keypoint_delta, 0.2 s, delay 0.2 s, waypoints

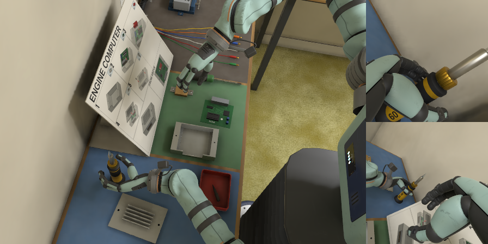R 69 687 516, -17 96 -20, -77 -26 -59, 40, tips 13 13 104, 18 66 106, 3 66 106. L -145 850 348, -73 -1 68, 67 -22 71, 49, tips 13 -8 104, 18 -70 105, 3 -70 106. Base. Camera 1736, 6 86 50, 100 -6 0

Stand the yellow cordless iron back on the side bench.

R500500500503501504496499498t501500500i500500500m500501500 L526489475503498503497500497t500500500i500500500m500500500 B500500500
